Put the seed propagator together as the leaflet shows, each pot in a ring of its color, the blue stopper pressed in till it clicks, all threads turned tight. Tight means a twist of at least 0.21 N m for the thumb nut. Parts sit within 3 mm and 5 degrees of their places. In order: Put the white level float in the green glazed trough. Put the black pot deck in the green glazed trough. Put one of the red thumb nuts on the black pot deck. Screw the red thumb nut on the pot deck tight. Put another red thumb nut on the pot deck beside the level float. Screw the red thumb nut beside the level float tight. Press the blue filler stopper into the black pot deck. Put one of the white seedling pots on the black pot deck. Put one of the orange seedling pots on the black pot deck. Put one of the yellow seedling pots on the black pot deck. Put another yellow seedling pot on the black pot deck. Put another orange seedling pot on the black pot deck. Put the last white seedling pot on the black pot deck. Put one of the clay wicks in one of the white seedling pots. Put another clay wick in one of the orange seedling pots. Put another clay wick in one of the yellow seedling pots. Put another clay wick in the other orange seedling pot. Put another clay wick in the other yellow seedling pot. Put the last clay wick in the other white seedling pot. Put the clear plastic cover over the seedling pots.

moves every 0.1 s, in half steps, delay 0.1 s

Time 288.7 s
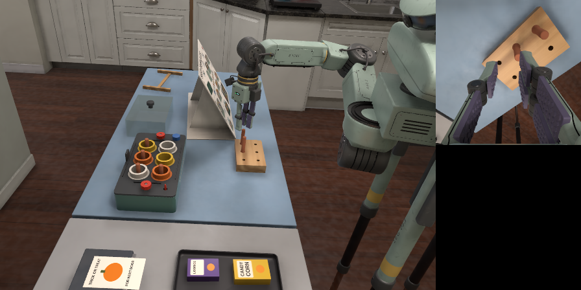C534 R527637498500600500570500571027e614587515

R507500507
hold
R500500500
hold
hold
R500516500
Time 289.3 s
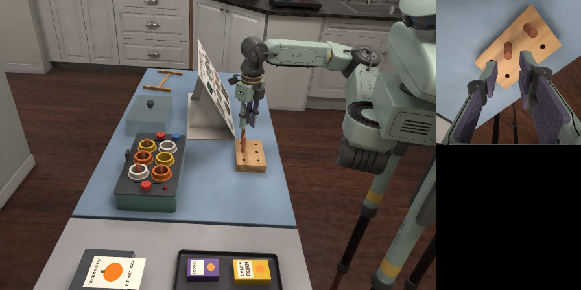C534 R529637500500600500570500571027e618587514

R500532500
R500548500
R498552500
R500548500
R500536500500502502481
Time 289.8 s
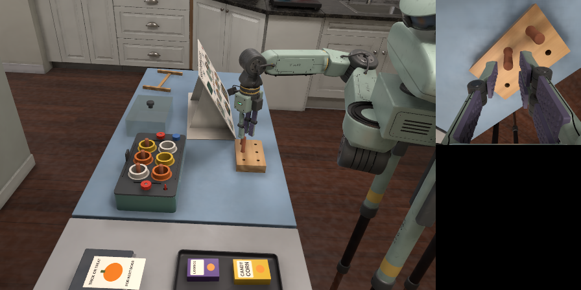C534 R529648500501600500570500571027e618591515

R500520500
R500508500500500500500
hold
hold
hold
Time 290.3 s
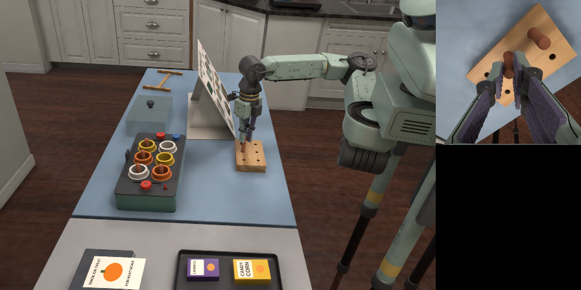C534 R529652500500600500570500571011e618594516

hold
R500500500500500500496
R500500500500500500504
hold
hold
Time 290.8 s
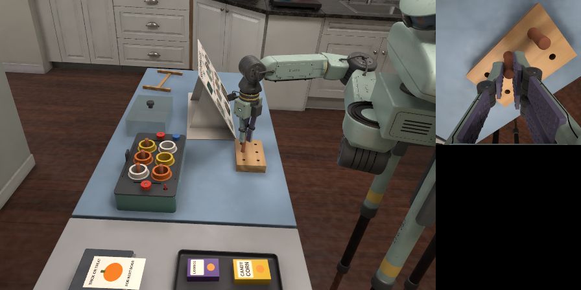C534 R529652500500600500570500571010e618594516

R500476498
R498454498
R489444494
R475446489
R453456479
